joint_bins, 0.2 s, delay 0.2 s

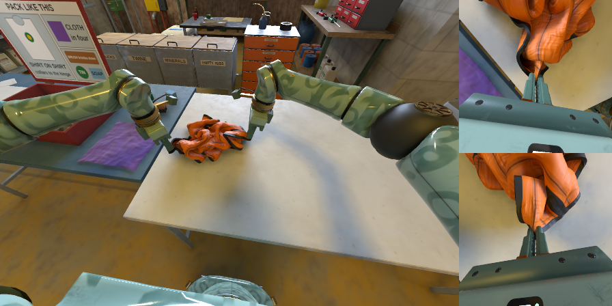R joints 99 7 -92 58 -113 93 -67, 614 -5 73, 1 18 -98, 100 -1 1, 4. L joints 91 58 -82 108 -126 99 -27, 511 268 77, 9 -11 -99, -72 -69 1, 4. Torso joints 237. Base. Head 8 50. Camera 187 11 466, 64 9 -77, 14 -99 0

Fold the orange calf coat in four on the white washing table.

132 138 131 143 128 128 133 0 135 128 130 128 133 130 111 0 128 128 128 128 128 128
